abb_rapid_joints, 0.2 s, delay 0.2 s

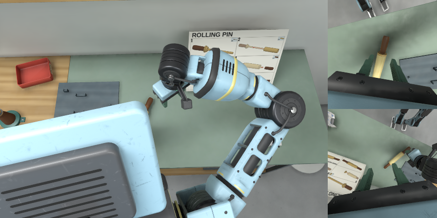R joints 124 56 -83 116 -69 107 -138, 378 -267 376, 0 -1 -100, -35 94 -1, 52. L joints 78 -1 -77 91 64 -102 46, 379 -85 117, 0 -1 -100, 63 77 -1, 46. Torso joints 490. Base. Camera 75 -150 1097, 35 -10 -93, -28 -96 0
T_ROB_R: MoveAbsJ [124.4,56.4,-83.1,115.7,-68.9,106.7,-137.7], vmax, fine, tool0;
T_ROB_R: g_MoveTo 52.4;
T_ROB_L: MoveAbsJ [78.0,-0.9,-76.8,90.5,63.7,-101.7,46.1], vmax, fine, tool0;
T_ROB_L: g_MoveTo 45.5;
Set_torso [490.4];
Set_base [0.0,0.0,0.0];

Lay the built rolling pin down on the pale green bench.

T_ROB_R: MoveAbsJ [124.3,56.4,-83.2,115.7,-69.0,106.6,-137.8], vmax, fine, tool0;
T_ROB_L: MoveAbsJ [79.1,-0.7,-77.2,90.8,65.2,-101.5,46.6], vmax, fine, tool0;
